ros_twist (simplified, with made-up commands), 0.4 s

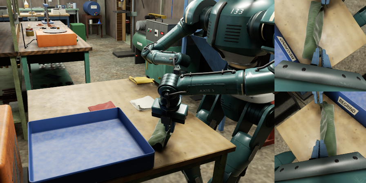R 315 -4 73, 37 43 -82, 83 -56 8, 2. L 433 124 73, -28 -31 -91, -65 75 -6, 9. Base. Camera 891 757 518, -43 -83 -37, -89 45 2

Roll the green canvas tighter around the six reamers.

right_twist: {linear: {x: 0.022, y: -0.024, z: -0.007}, angular: {x: 0.26, y: 0.20, z: -0.46}}
right_gripper: {position: 0.004}
left_twist: {linear: {x: 0.027, y: -0.020, z: -0.005}, angular: {x: 0.17, y: 0.18, z: 0.51}}
left_gripper: {position: 0.007}
cmd_vel: {linear: {x: 0.000, y: 0.000}, angular: {z: 0.000}}
